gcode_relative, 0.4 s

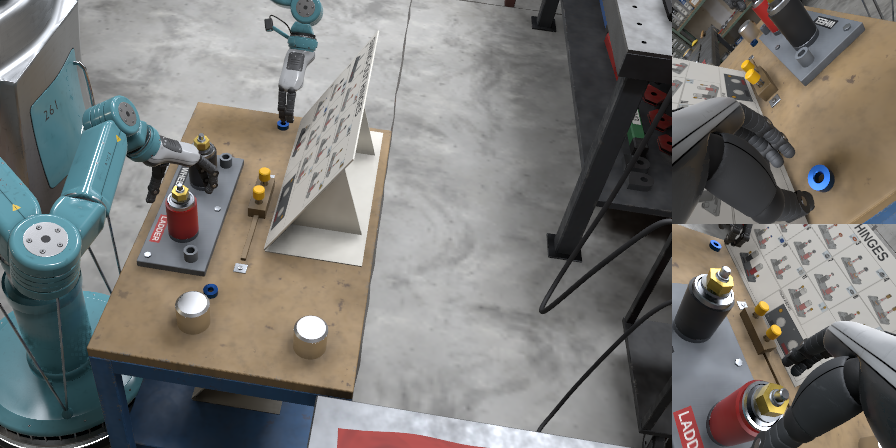R 373 -72 128, 0 0 -100, 85 53 0, 92, tips 13 -8 124, 20 99 126, 4 97 126. L 505 315 51, 0 0 -100, 0 100 0, 38, tips 15 -20 125, 22 -73 126, 5 -73 125. Base. Camera 729 -1094 1123, -4 71 -71, 99 14 8

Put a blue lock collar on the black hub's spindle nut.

T1 G91 G1 X0.7 Y-1.0 Z4.0 A0.0 B0.0 C-0.3 S96.0
T1 M100 (thumb) -0.3 2.4 0.6
T1 M100 (index) 0.2 1.6 -0.5
T1 M100 (middle) -0.4 6.5 0.2
T2 G91 G1 X-2.1 Y0.1 Z-3.5 A0.0 B0.0 C0.0 S38.8
